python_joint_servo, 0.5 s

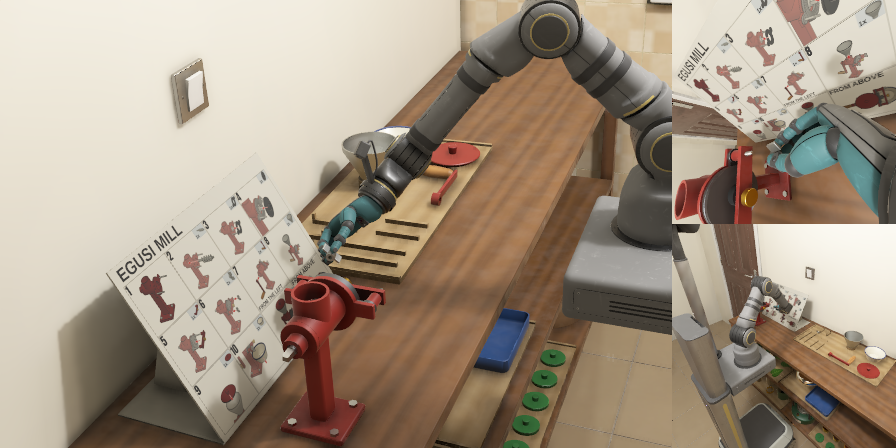R joints -15 37 -2 104 98 45 -13, 516 283 186, -14 98 -13, 75 2 -66, 6, tips 13 30 104, 17 47 105, 3 50 105. Torso joints 583. Base. Camera -59 1409 909, 39 -79 -47, -91 -41 -8
arm.servo_j([-0.258, 0.648, -0.029, 1.820, 1.717, 0.791, -0.231])
arm.gripper.move(0.006)
arm.move_thumb(0.013, 0.030, 0.104)
arm.move_index(0.017, 0.047, 0.105)
arm.move_middle(0.003, 0.050, 0.105)
torso.move(0.583)
base.move(0.000, 0.000, 0.000)

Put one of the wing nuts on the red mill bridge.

arm.servo_j([-0.280, 0.700, 0.045, 1.817, 1.921, 0.726, -0.158])
arm.gripper.move(0.000)
arm.move_thumb(0.013, 0.037, 0.101)
arm.move_index(0.018, 0.044, 0.103)
arm.move_middle(0.004, 0.046, 0.104)
base.move(0.000, 0.000, -0.001)
